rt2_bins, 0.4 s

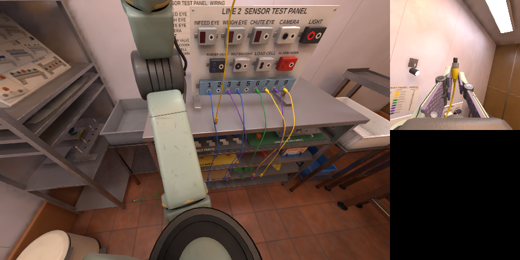R 579 -24 1613, 88 -34 33, -43 -88 23, 13. Base. Head 10 45. Camera 236 14 1314, 70 12 -71, 17 -99 0

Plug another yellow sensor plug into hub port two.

0 128 128 128 128 128 128 255 128 128 128 128 128
